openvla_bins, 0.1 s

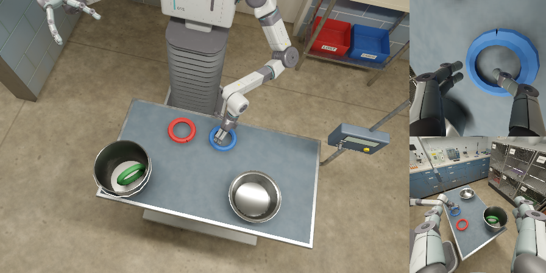R -407 -349 973, 64 75 15, -67 65 -36, 126, tips 0 -75 146, 12 74 147, -12 74 147. L 83 8 1519, -29 66 69, 51 -51 70, 53, tips 0 36 146, 12 -35 147, -12 -34 146. Camera 1445, 5 -40 -91

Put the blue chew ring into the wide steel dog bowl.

128 128 128 128 128 128 255 128 128 128 128 128 128 128 128 128 130 126 134 129 128 128 108 128 128 128 128 128 128 128 128 128
